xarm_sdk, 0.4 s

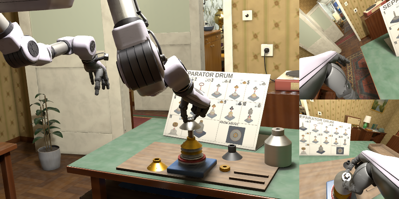R 310 -387 190, 29 24 -93, 58 -81 -3, 11, tips 14 28 124, 22 61 126, 5 45 63, -12 43 56, -28 40 51. L 635 25 224, 0 0 -100, -100 0 0, 96, tips 15 12 123, 26 -105 124, 5 -106 125, -16 -106 122, -40 -102 103. Base. Camera -1055 -567 575, 95 22 -22, 21 -98 -6
right.set_servo_cartesian([309.8, -387.2, 189.5, -178.3, -22.0, 35.2])
right.set_gripper_position(93)
right.move_thumb(14.2, 27.6, 124.0)
right.move_index(21.7, 61.0, 125.7)
right.move_middle(5.0, 45.2, 62.6)
right.move_ring(-11.8, 42.6, 55.7)
right.move_little(-27.8, 40.4, 50.8)
left.set_servo_cartesian([635.1, 25.4, 223.6, -180.0, 0.0, -89.9])
left.set_gripper_position(850)
left.move_thumb(15.0, 12.0, 123.1)
left.move_index(25.9, -105.4, 124.4)
left.move_middle(5.0, -106.2, 125.3)
left.move_ring(-16.1, -106.3, 121.7)
left.move_little(-39.7, -102.0, 103.2)
base.move(0.0, 0.0, 0.0)

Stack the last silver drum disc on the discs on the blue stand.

right.set_servo_cartesian([309.7, -387.9, 140.0, -178.4, -22.0, 35.1])
right.set_gripper_position(0)
right.move_thumb(18.1, 44.1, 119.8)
right.move_index(20.7, 43.3, 118.7)
right.move_middle(5.0, 44.3, 63.2)
right.move_ring(-11.6, 42.7, 55.6)
right.move_little(-27.6, 40.5, 50.7)
left.set_servo_cartesian([635.1, 25.3, 223.6, -180.0, 0.0, -89.9])
base.move(-0.1, -0.1, 0.0)
